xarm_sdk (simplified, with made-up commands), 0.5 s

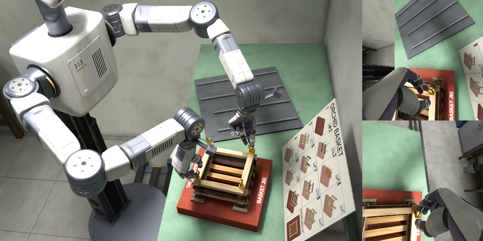R 523 -52 208, 12 46 -88, -36 -81 -47, 16, tips 15 31 124, 24 62 125, 6 62 125, -10 41 61, -22 40 55. L 636 129 207, 31 -35 -88, 69 -56 46, 17, tips 15 -31 125, 23 -63 126, 6 -63 125, -10 -41 62, -21 -40 56. Base. Camera 968 -679 1198, -43 57 -70, 86 49 -12
right.set_servo_cartesian([523.1, -51.7, 207.8, -151.9, 4.0, -22.1])
right.set_gripper_position(142)
right.move_thumb(15.0, 31.3, 124.2)
right.move_index(23.5, 62.1, 125.2)
right.move_middle(6.2, 62.5, 124.7)
right.move_ring(-9.8, 41.3, 61.5)
right.move_little(-21.9, 40.3, 54.8)
left.set_servo_cartesian([636.0, 129.4, 207.4, 152.4, 3.5, 49.0])
left.set_gripper_position(154)
left.move_thumb(15.0, -30.5, 124.8)
left.move_index(23.4, -62.7, 125.6)
left.move_middle(5.9, -63.0, 125.4)
left.move_ring(-9.8, -41.2, 61.8)
left.move_little(-21.4, -39.7, 56.0)
base.move(0.0, 0.0, 0.0)

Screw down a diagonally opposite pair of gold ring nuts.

right.set_servo_cartesian([524.6, -45.5, 207.9, -152.1, 3.6, 44.2])
right.set_gripper_position(154)
right.move_thumb(15.1, 31.3, 124.5)
right.move_index(23.5, 62.2, 125.3)
right.move_middle(6.2, 63.3, 125.6)
right.move_ring(-9.8, 40.4, 65.3)
right.move_little(-20.6, 38.7, 58.4)
left.set_servo_cartesian([642.8, 125.5, 207.1, 152.0, 3.7, 115.2])
left.set_gripper_position(158)
left.move_thumb(14.8, -30.3, 124.8)
left.move_index(23.4, -63.7, 125.7)
left.move_middle(5.9, -62.9, 125.4)
left.move_ring(-9.8, -41.3, 64.5)
left.move_little(-21.7, -39.6, 59.5)
base.move(0.0, 0.1, 0.0)
